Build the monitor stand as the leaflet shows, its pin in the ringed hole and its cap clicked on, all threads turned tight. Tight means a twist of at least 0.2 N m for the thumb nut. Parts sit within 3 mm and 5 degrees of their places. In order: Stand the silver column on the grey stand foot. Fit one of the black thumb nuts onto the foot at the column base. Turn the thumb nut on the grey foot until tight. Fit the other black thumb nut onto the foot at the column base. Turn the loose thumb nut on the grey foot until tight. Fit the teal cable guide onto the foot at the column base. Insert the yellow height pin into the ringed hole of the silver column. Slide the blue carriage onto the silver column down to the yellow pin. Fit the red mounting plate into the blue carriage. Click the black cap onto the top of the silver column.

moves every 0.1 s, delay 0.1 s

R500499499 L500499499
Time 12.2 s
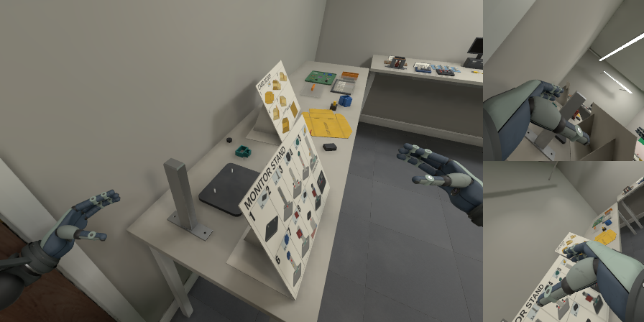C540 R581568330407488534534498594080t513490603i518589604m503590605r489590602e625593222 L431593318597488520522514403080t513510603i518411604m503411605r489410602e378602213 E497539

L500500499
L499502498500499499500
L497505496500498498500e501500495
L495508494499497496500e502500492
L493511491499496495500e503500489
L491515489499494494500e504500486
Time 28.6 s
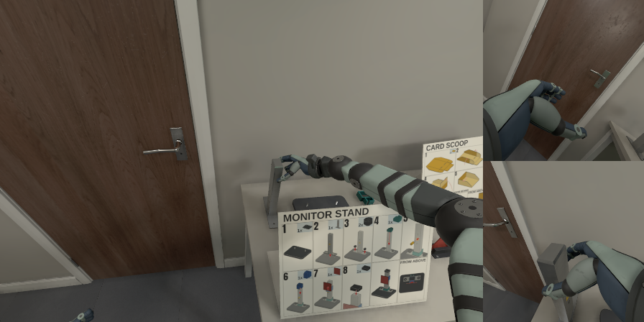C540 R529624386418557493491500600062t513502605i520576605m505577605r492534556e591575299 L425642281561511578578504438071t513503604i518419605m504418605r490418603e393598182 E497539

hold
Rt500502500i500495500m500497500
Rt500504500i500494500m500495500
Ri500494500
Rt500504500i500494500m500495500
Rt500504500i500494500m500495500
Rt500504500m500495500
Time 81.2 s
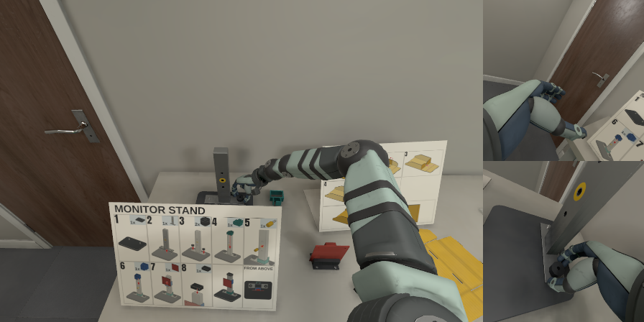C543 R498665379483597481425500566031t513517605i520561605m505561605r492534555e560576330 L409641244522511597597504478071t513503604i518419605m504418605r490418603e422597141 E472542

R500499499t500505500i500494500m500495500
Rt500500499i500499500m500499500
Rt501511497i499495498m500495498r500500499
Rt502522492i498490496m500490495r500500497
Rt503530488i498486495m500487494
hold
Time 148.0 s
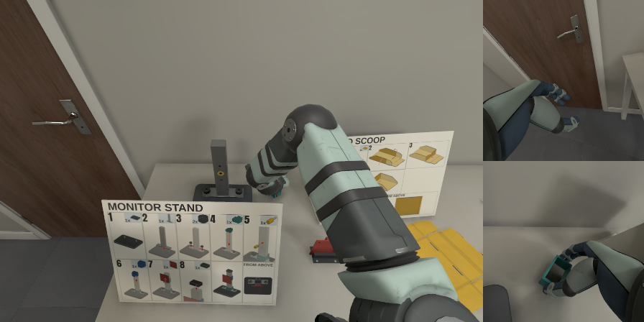C546 R528666376480594528580499560048t513504605i520565605m506565605r492535547e531560324 L363621289529591530565504424034t513484604i520438605m505438606r492466555e392533209 E476546

R498499496500481501500
R498500495500481500500
R498500495500481500500
R497500495499482500500
R498499495500482501500
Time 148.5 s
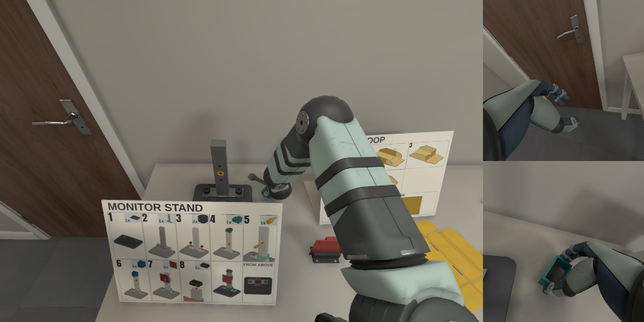C546 R526666374472594519555499583048t513504605i520565605m505565605r491536547e536557325 L363621289529591530565504424034t513484604i520438605m505438606r492466555e392533209 E476546

R498499494500481501500
R498500494500481500500
R498499493500481500500
R498499493500481501500
R498499493500481501500
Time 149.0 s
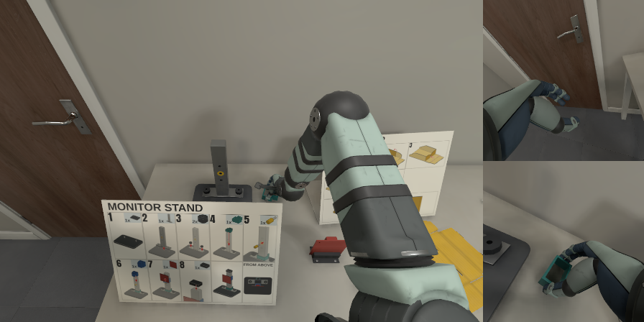C546 R524666370468594508524500597048t513504605i520565605m505565605r491536547e541555325 L363621289529591530565504424034t513484604i520438605m505438606r492466555e392533209 E476546

R498500492500481500500
R498500491500481500500
R498499491500481501500
R498499491500481501500
R498499491500481500500
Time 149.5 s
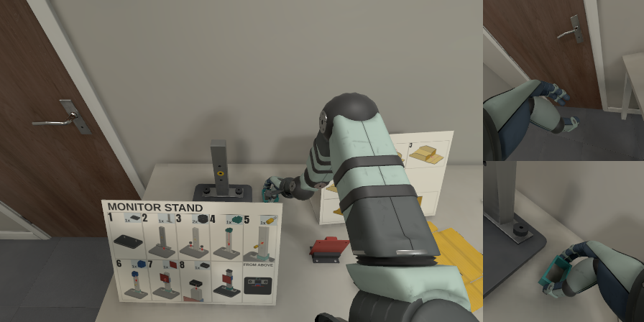C546 R523666366466594497489500599048t513504605i520565605m505565605r491536547e546556325 L363621289529591530565504424034t513484604i520438605m505438606r492466555e392533209 E476546

R499499490500482500500
R499499490500482500500
R499499489500481501500
R499500489500481501500
R499500489500482500500
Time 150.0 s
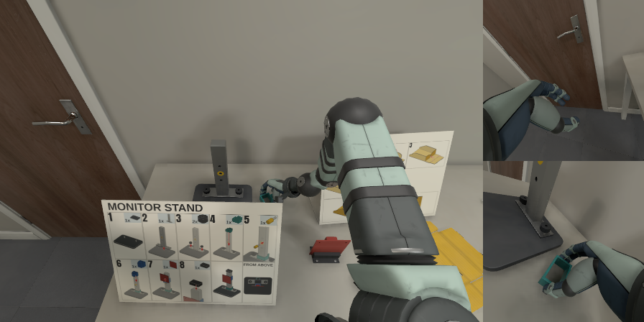C546 R522666361470594486456500590048t513504605i520565605m505565605r491536547e549559326 L363621289529591530565504424034t513484604i520438605m505438606r492466555e392533209 E476546

R499499488500482500500t500523498r500501500
R499499488500481500500
R500500487500481500500
R500500487499482500500
R499499487499482500500
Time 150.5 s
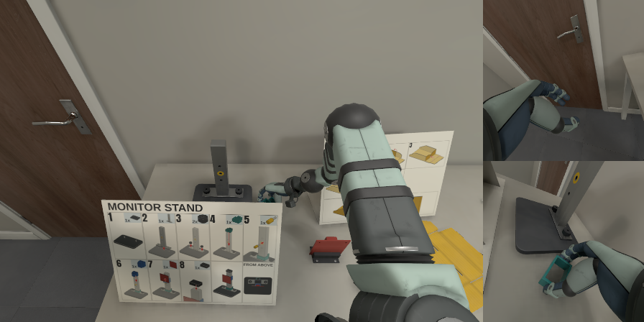C546 R522666354477594476428500569048t512504605i520565605m505565605r491537546e549562327 L363621289529591530565504424034t513484604i520438605m505438606r492466555e392533209 E476546

R499499488500483500500
R500500489500486500500
R501502492500491501500
R501506496500496501500
R501507498500499500500
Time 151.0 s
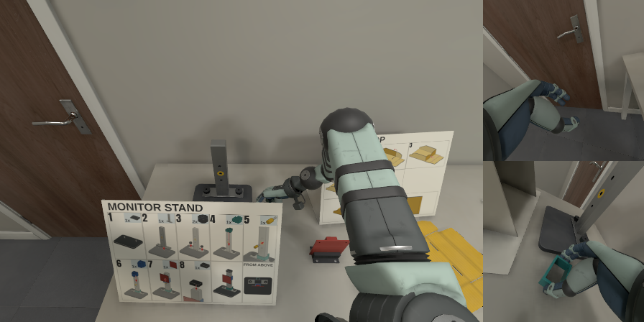C546 R521667349484594470412500547048t512504605i520565605m505565605r491537546e548565327 L363621289529591530565504424034t513484604i520438605m505438606r492466555e392533209 E476546

hold
hold
hold
hold
R500501500
R500502500
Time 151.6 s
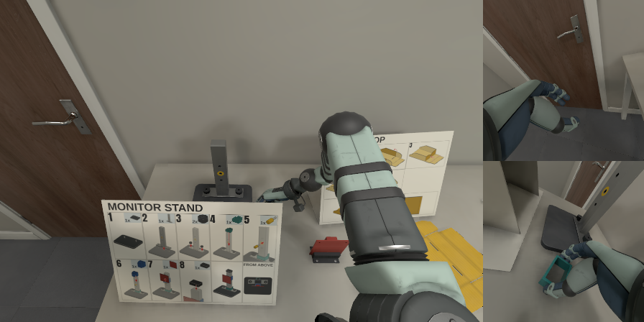C546 R522669348484594470412500547048t512504605i520565605m505565605r491537546e548566328 L363621289529591530565504424034t513484604i520438605m505438606r492466555e392533209 E476546

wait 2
Rt501518499i499491499m500492498
Rt500506500i500497499m500497499
Rt500499500i500501500m500501500
hold
Ri500501500m500501500
Rt500499500i500501500m500501500
Rt500498500i500503500m500503500
Rt500496500i500506500m500507500r500499502
Ri500508500m500509500r500499504
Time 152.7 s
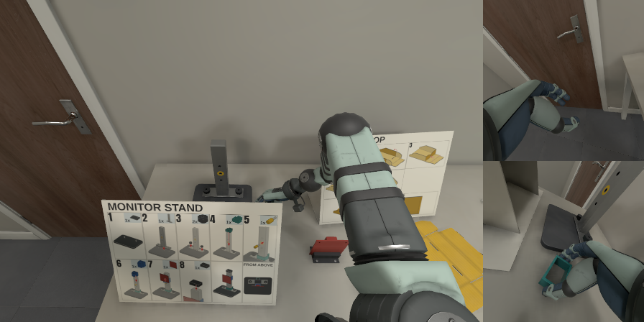C546 R521669349484594470412500547053t512501605i520567605m505567605r491537546e548567328 L363621289529591530565504424034t513484604i520438605m505438606r492466555e391533209 E476546

Rt500499500
R501498499t501502500i500504500m500503500r500499505
R501492499r501499504
R501486499t500503500r501499504
R500484499t500503500r500499503
